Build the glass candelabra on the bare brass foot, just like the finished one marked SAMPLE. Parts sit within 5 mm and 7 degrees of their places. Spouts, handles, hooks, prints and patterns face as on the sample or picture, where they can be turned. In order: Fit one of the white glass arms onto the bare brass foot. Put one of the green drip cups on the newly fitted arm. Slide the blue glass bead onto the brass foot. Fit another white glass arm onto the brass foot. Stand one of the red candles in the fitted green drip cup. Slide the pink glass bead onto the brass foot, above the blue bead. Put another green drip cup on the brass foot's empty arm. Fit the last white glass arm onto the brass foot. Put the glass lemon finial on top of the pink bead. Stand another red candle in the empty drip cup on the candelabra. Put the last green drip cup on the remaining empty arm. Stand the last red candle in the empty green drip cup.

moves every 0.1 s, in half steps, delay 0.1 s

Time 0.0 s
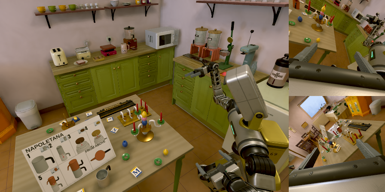C533 R577641532406524475486540591110e649696533 L567661365477531592590470533110e604710298

hold
R500496500 L500496500
R500486500e500486500 L500486500e500486500
R500470500e499472498 L500472500e501472502
R500458500e500458500 L500458500e500458500
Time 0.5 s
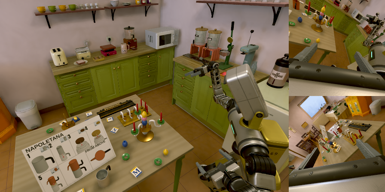C533 R577638532406524475486540591110e649694533 L567659365477531592590470533110e604708298

R500450500e502450504 L500450500e496450495
R500450500e502450504 L500450500e496450495
R500454500e501454502 L500454500e498454496
R500458500e500460500 L500458500e500458500
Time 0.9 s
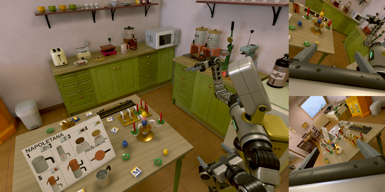C533 R577628532406524475486540591110e649684534 L567648365477531592590470533110e603698297

R500460500e499462498 L500460500e501462502
R500460500e499460498 L500460500e501460502
R500458500e500460500 L500460500e500460500
R500460500e500460500 L500462500e500460500
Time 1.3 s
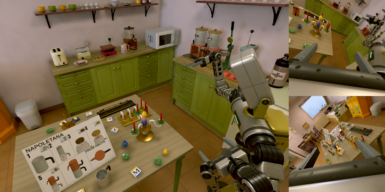C533 R577619532406524475486540591110e649675534 L567639365477531592590470533110e603689297

R500464500e500462500 L500462500e501462502
R500466500e499464498 L500464500e502464504
R500472500e497472495 L500472500e506472508
R500484500e498484496 L500484500e505484506
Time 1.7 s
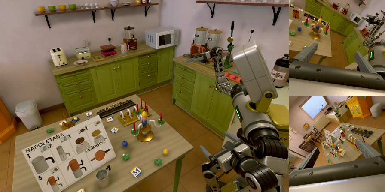C533 R577611532406524475486540591110e649666533 L567631365477531592590470533110e603681297

hold
hold
hold
hold
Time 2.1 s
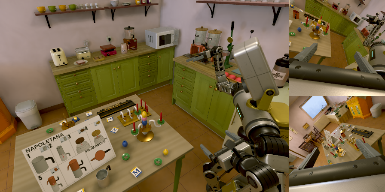C533 R577610532406524475486540591110e649664533 L567630365477531592590470533110e604679298

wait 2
L496500502
L494502505499500498500e492498502
L491502509498500496500e484498503
L485502511498500496500e479496503
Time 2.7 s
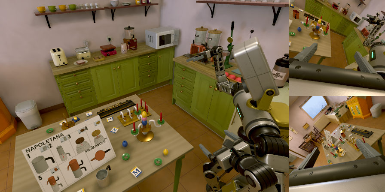C533 R577610532406524475486540591110e649664533 L566630366477532592589469533110e603678298

L481504516497498495500e476494505
L478504519497498493500e471492505
L477504522495498494500e467490505
L474506524493498494500e463486506
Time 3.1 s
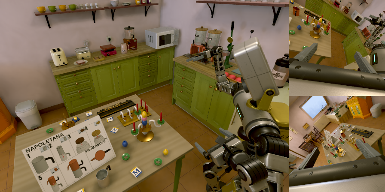C533 R577610532406524475486540591110e649664533 L562631370478535591588466534110e598677299

L469508528492496493500e461484507
L468508531491496491500e460482508
L466510532489494492500e458478509
L464512532486492493500e458474509
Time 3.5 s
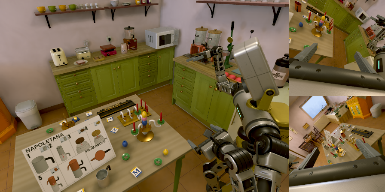C533 R577610532406524475486540591110e649664533 L555633376478542588585463539110e589674300

L465512534484490494500e457470507
L464514532484488494500e460468508
L464514531485488496500e463466506
L462516527483486497500e464462508
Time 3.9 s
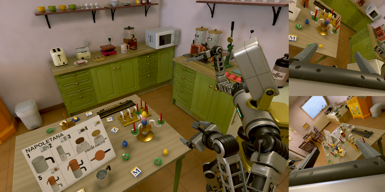C533 R577610532406524475486540591110e649664533 L547636383474553580580465549110e580667302

L461516525481484498500e466460507
L461516521480482501500e469458506
L460516514481480502500e475458503
L460516508482480504500e480458501
